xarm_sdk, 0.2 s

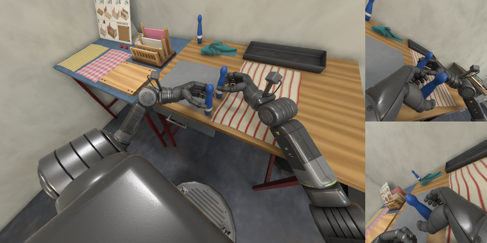R 527 212 889, -16 95 -26, 99 16 0, 53, tips 15 13 124, 21 81 126, 4 81 125, -12 82 122, -27 84 109. L 416 212 889, 16 -95 -26, -99 -17 1, 54, tips 15 -12 125, 21 -81 125, 4 -81 125, -12 -82 122, -27 -84 109. Base. Head 40 49. Camera 138 52 1238, 35 42 -84, 63 -76 -11
right.set_servo_cartesian([526.7, 211.8, 889.4, -179.3, -75.1, 98.7])
right.set_gripper_position(470)
right.move_thumb(15.1, 12.8, 124.4)
right.move_index(21.0, 81.0, 125.6)
right.move_middle(4.1, 80.9, 125.2)
right.move_ring(-12.4, 82.3, 121.7)
right.move_little(-27.5, 83.9, 109.0)
left.set_servo_cartesian([416.2, 212.0, 889.2, 178.4, -74.9, -78.7])
left.set_gripper_position(478)
left.move_thumb(15.1, -12.3, 124.6)
left.move_index(21.0, -81.1, 125.3)
left.move_middle(4.2, -81.3, 125.4)
left.move_ring(-12.4, -82.3, 121.6)
left.move_little(-27.2, -83.8, 109.1)
base.move(0.0, 0.0, 0.0)
head.move(40.2, 49.5)

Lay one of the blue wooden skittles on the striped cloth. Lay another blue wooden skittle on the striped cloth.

right.set_servo_cartesian([526.7, 213.9, 889.3, -179.3, -75.0, 98.6])
right.move_thumb(15.3, 12.5, 124.4)
right.move_index(21.0, 80.7, 125.6)
right.move_middle(4.0, 81.2, 125.2)
right.move_ring(-12.4, 82.1, 121.7)
right.move_little(-27.9, 84.9, 109.0)
left.set_servo_cartesian([416.6, 209.5, 889.1, 178.5, -74.8, -78.8])
left.set_gripper_position(482)
left.move_thumb(15.3, -11.9, 124.6)
left.move_index(21.0, -81.6, 125.3)
left.move_middle(4.2, -81.5, 125.4)
left.move_ring(-12.4, -82.1, 121.6)
left.move_little(-27.2, -84.4, 109.0)
